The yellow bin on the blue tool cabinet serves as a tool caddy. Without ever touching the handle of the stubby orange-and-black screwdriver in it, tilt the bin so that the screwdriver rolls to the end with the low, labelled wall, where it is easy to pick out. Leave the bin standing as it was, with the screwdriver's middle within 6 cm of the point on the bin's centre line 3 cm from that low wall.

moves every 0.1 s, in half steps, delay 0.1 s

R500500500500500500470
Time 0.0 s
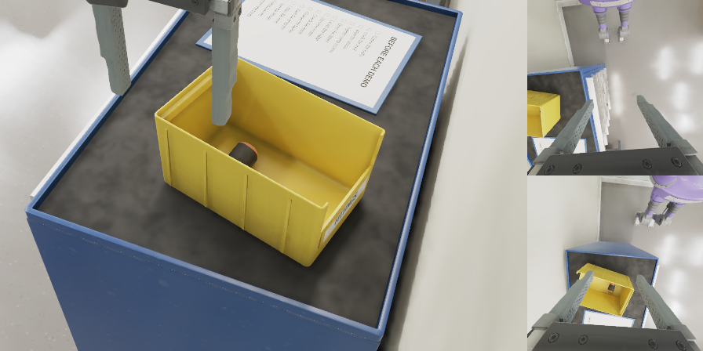C549 R488587346500600500406500534080e417563287 L406591391500600500406500534080e342567325

R500504509501510498500
R499508522503526495500
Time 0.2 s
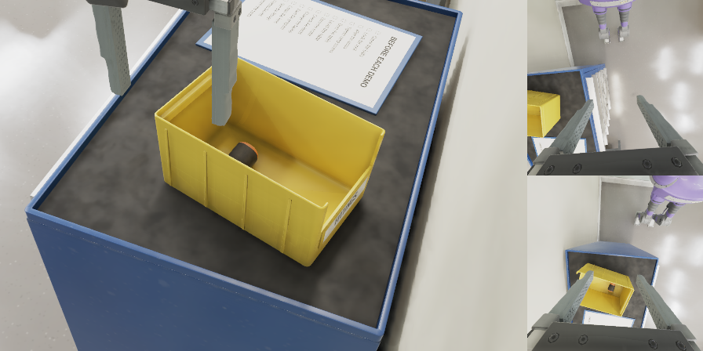C549 R488587346500600500406500535080e417563287 L406591391500600500406500534080e342567326

R500516537503548490500
R499524550505566487500
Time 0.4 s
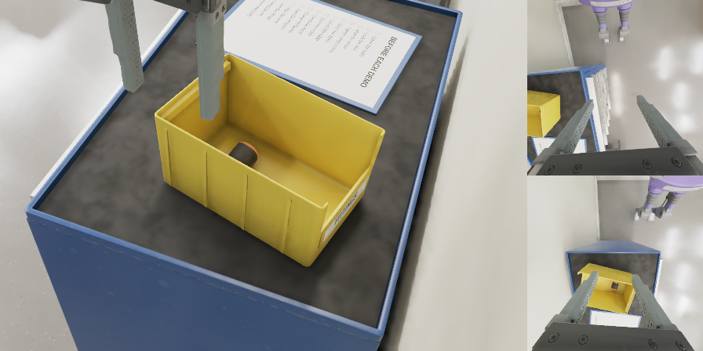C549 R488589350504600501415503552050e417563287 L406591391500600500406500534080e342567325

R500532556507574483500
R500536553507578483500
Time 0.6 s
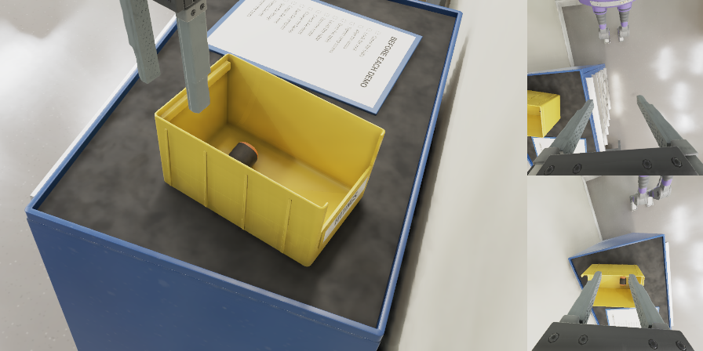C549 R488591355509600501428506569050e416563287 L406591391500600500406500534080e342567325

R500540548507580483500
R499544546507578483500
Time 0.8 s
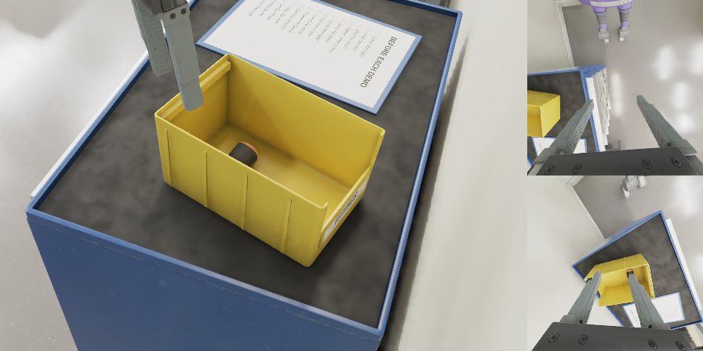C549 R488597362517598499459508591050e415563288 L406591391500600500406500534080e342567325

R499548541507578483500
R500552537506580485500
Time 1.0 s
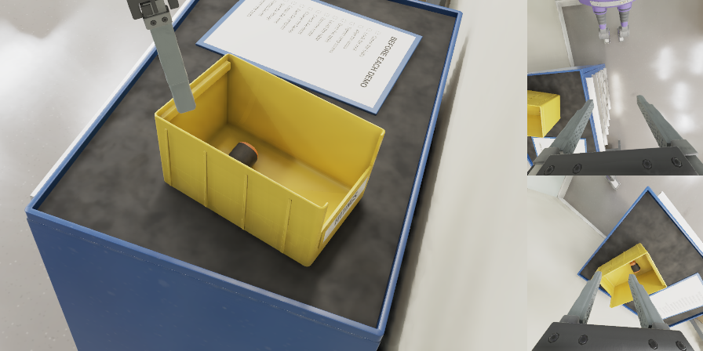C549 R488601366522598497480508598050e415563288 L406591391500600500406500534080e342567325

R499556530506580485500
R500558525507578483500
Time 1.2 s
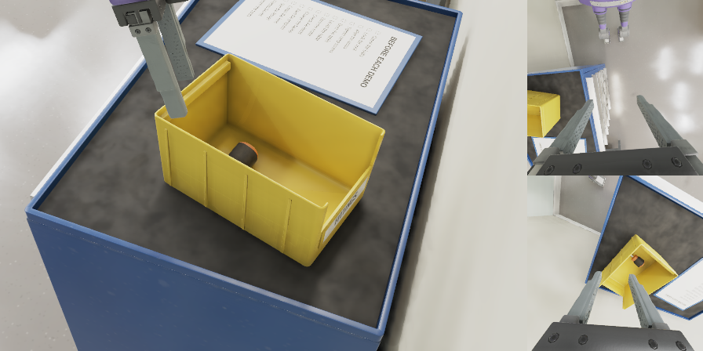C549 R488607369526596492511506599050e415564290 L406591391500600500406500534080e342567325

R500550521508568486500
R498538515506552490500
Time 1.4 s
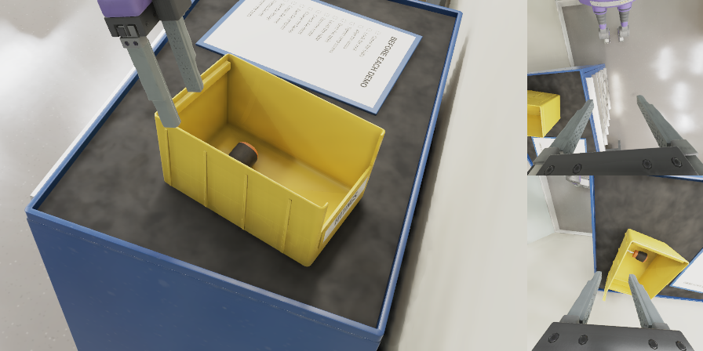C549 R488613372529595486539501592050e416565292 L406591391500600500406500534080e342567325

R499522506503532495500
R499510502501512498500
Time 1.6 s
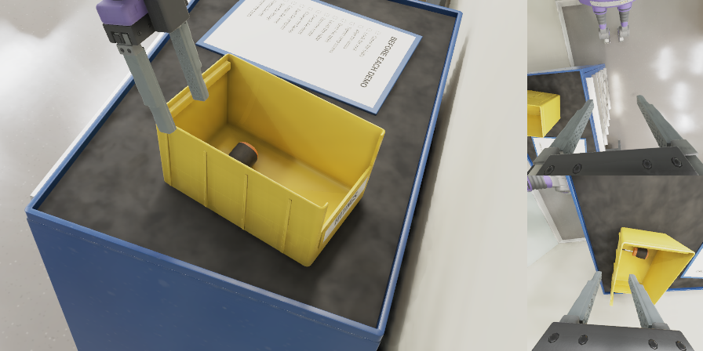C549 R488617373529594483556498583050e417566295 L406591392500600500406500534080e342567325

R500502500
hold
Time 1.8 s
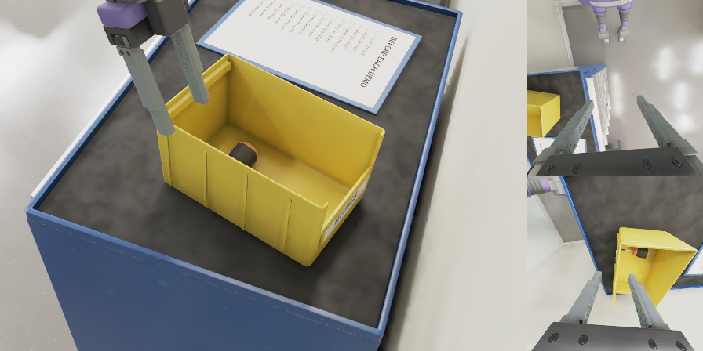C549 R488617373529594482556498583050e417566296 L406591391500600500406500534080e342567325

hold
R500518500
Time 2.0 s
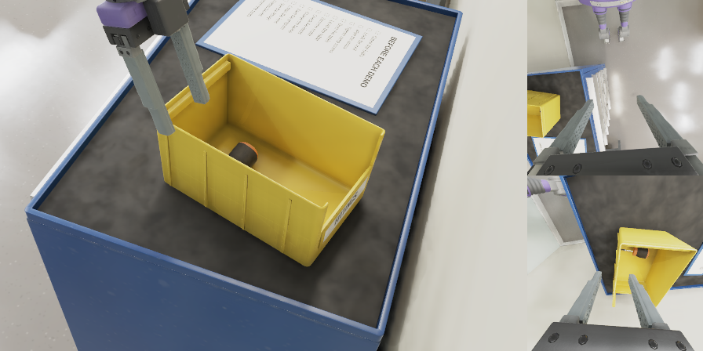C549 R488617373529594482556498583050e417566296 L406591391500600500406500534080e342567325

R497548501
R496562500500498500500
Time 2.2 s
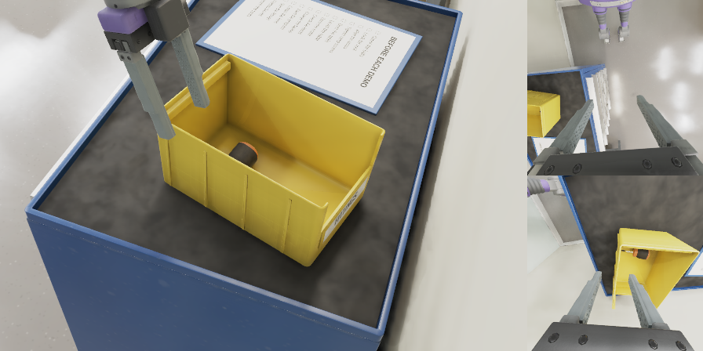C549 R488622374529594482556498583050e417565295 L406591391500600500406500534080e342567325

R497560501
R500548500
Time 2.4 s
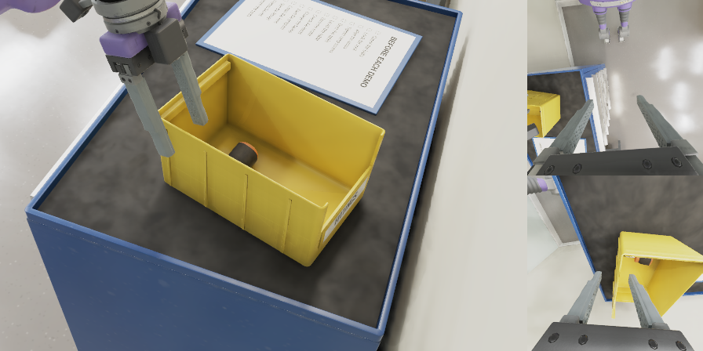C549 R487627373530594483555498583050e417565295 L406591391500600500406500534080e342567325

R500532500500500500460
R500518500500500500460
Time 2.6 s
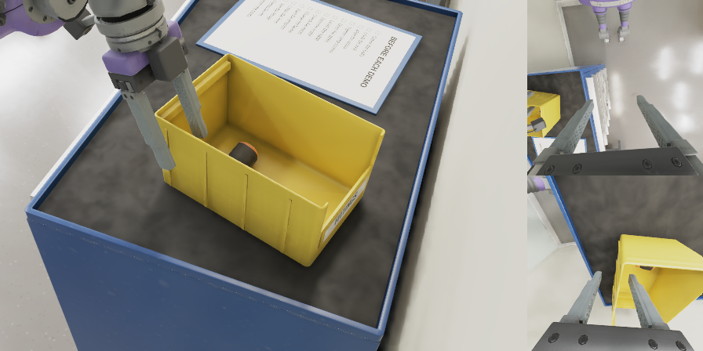C549 R487632373530594483555498583050e417565295 L406591391500600500406500534080e342567325

R500508500500500500460
R500504500500500500468
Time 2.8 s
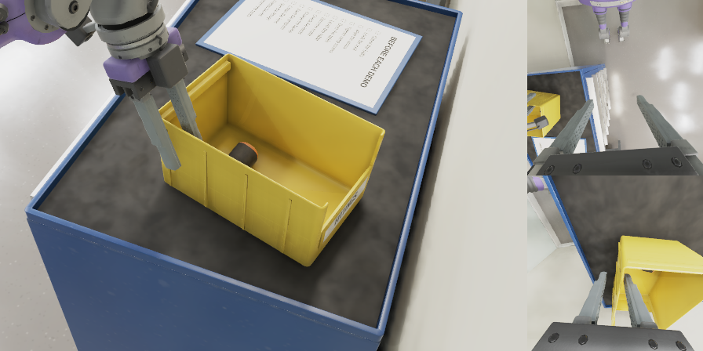C549 R487634373530594483555498583017e417565295 L406591391500600500406500534080e342567325

hold
hold
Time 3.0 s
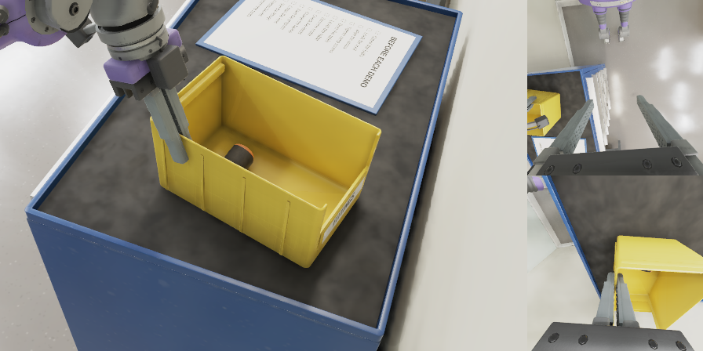C549 R487634374530594483555498583003e417565295 L406591391500600500406500534080e342567325

R500498500
R503488499502500504500
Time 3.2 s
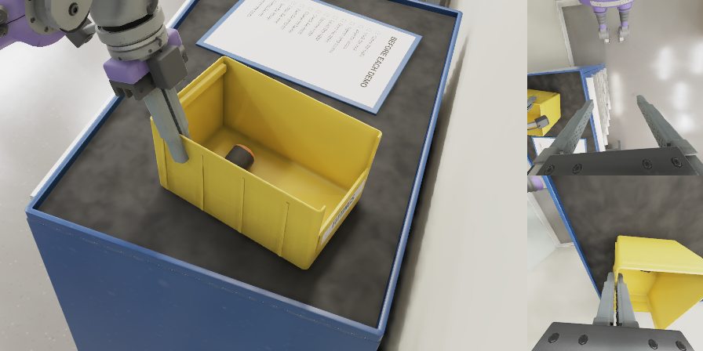C549 R487634374530594483555498583003e417565295 L406591391500600500406500534080e342567325

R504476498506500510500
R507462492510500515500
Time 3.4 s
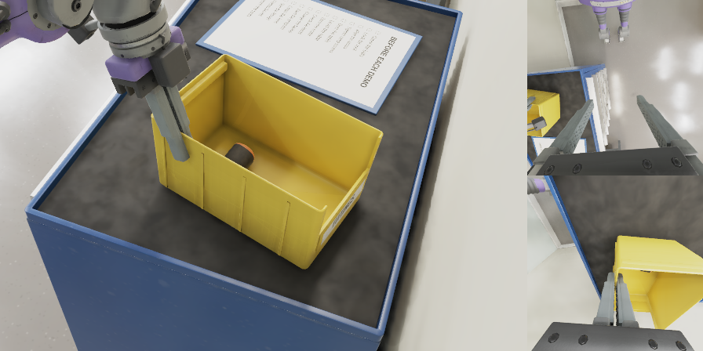C549 R488631373526595485555498583003e417565295 L406591392500600500406500534080e342567326

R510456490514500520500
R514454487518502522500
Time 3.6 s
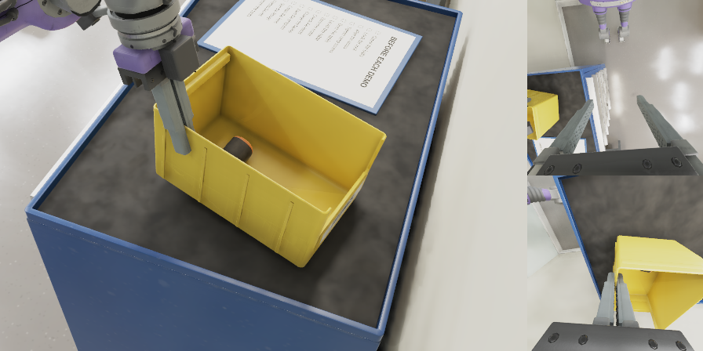C549 R489627372517598490555499583003e418565294 L406591392500600500406500534080e342567326

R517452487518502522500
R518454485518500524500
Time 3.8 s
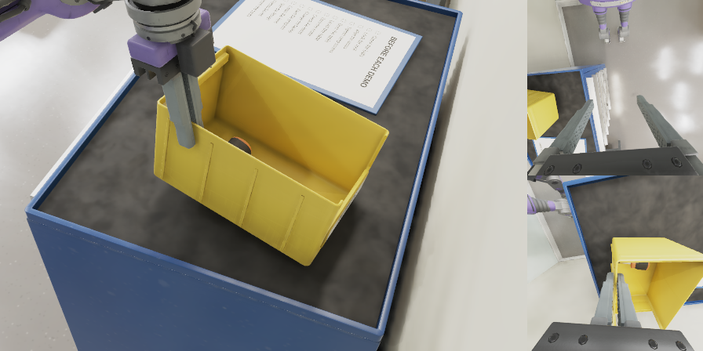C549 R491622371509600496556498583009e419565293 L406591391500600500406500534080e342567325

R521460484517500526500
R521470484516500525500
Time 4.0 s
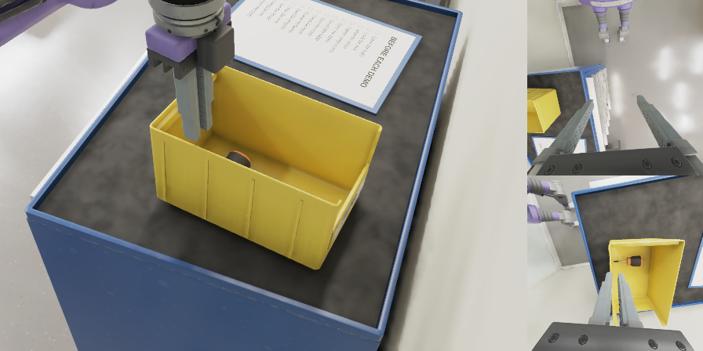C549 R492618369501600502556498583005e420565293 L406591391500600500406500534080e342567325

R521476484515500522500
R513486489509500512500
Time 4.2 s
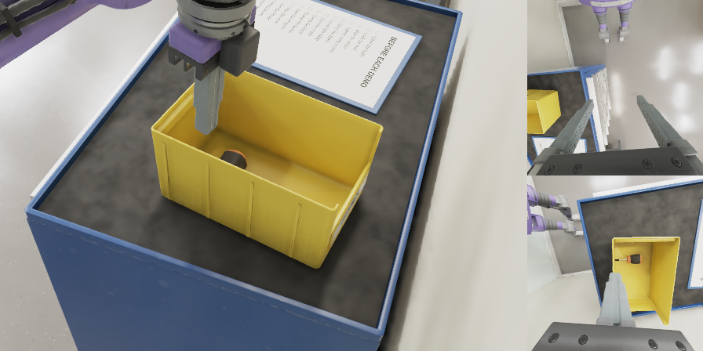C549 R495615368492599508556498583000e423566294 L406591391500600500406500534080e342567325

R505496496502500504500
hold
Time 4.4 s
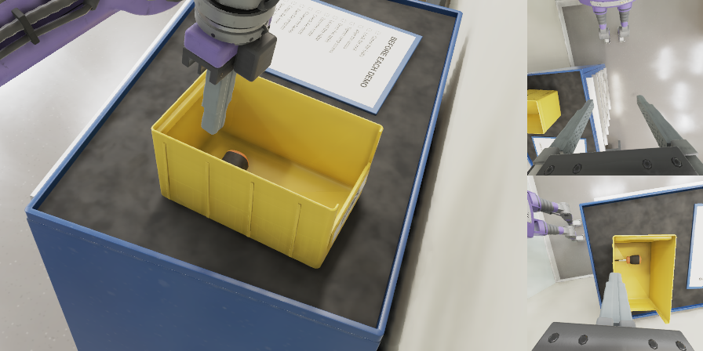C549 R496614367488599510556498583000e425567294 L406591391500600500406500534080e342567325

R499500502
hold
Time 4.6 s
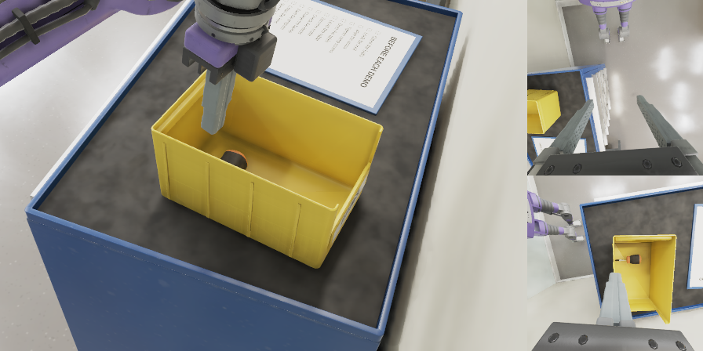C549 R496614367488599510556498583000e425567294 L406591391500600500406500534080e342567325

R497502501497498494540
R488504505489496482540
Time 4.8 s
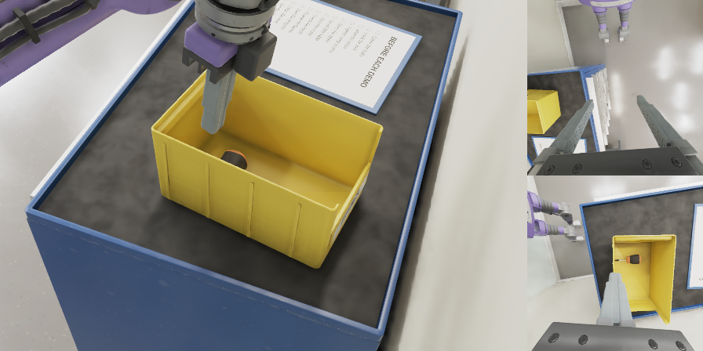C549 R496614367489599510556498583000e425567294 L406591391500600500406500534080e342567325

R477508508479492467540
R468512512471490454538
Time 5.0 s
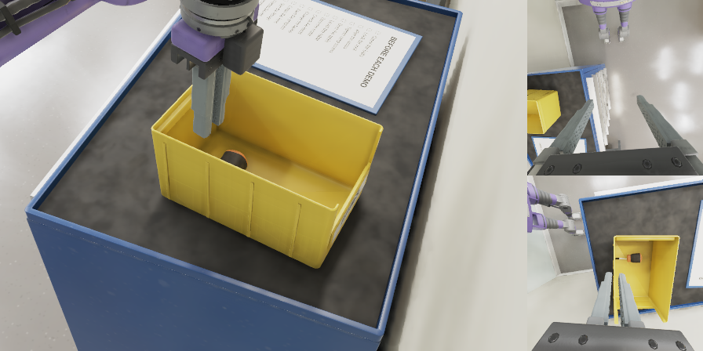C549 R493615368501600502553498585026e421566293 L406591391500600500406500534080e342567326

R470512513472490452500
R478512510479490460500
